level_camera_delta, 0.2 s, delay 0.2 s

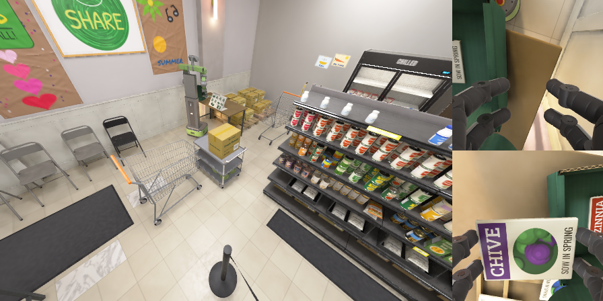R -440 1328 3563, 1 100 0, -83 1 56, 99, tips 19 -58 147, 18 57 147, -18 57 147, -18 -58 147. L -716 1340 3740, 0 100 0, -88 0 48, 37, tips 18 27 146, 18 -27 146, -18 -26 146, -18 27 146. Base. Camera 1438, 3 64 77, 100 -5 0

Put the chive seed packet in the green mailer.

R418499537500495501485t500508501i500487501m500486501r500515501 L500500500t500500500i500500500m500500500r500499500 B500500500
